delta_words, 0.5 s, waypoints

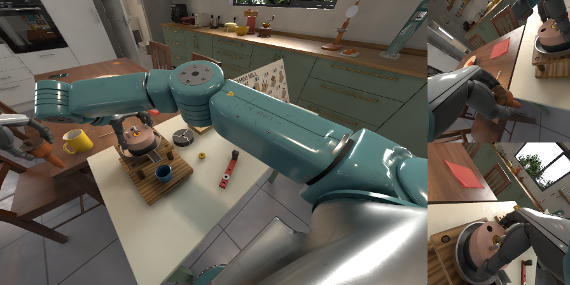R -263 332 372, 9 99 8, 38 -10 92, 96, tips 16 -17 121, 22 94 125, 5 94 127. L -502 300 277, 0 100 0, 2 0 -100, 46, tips 15 -14 125, 21 -74 125, 4 -76 125. Base. Camera 494, 0 71 70, 100 0 0

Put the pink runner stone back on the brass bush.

R up 21 away 1 tipaway 0 open 1t500492495i499504500m500508500 L right 0 close 15t502473494i499517496m500509498 B500500500
